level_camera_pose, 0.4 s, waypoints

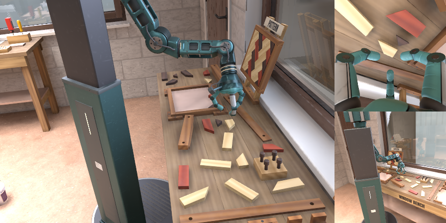R 192 613 1076, 0 100 1, -7 -1 100, 51, tips 0 -34 138, 29 17 139, -29 17 138. Base. Camera 1479, -5 48 88, 100 10 0
R548653519500600501493499600051t500500500i500500500m500500500 B500500500

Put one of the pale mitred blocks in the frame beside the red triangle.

R549660515501600500489500599051
